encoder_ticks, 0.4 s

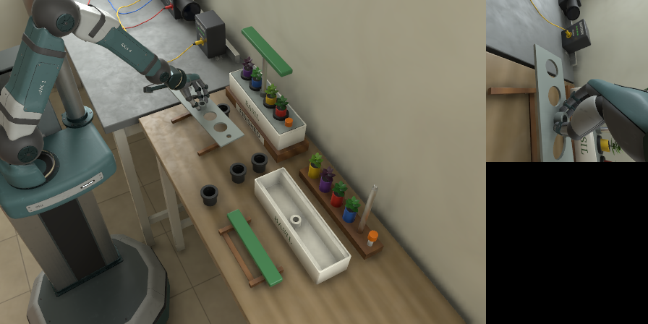R joints -97 28 119 -10 -38, 2 549 100, 34 25 -91, -59 81 0, 20, tips 15 24 124, 21 58 125, 4 60 125. Torso joints 666. Base. Camera 1039 14 1154, -54 36 -76, 56 83 0
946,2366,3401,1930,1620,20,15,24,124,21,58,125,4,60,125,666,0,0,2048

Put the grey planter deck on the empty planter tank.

945,2363,3371,1962,1620,5,16,40,120,20,48,121,4,54,122,666,0,0,2048
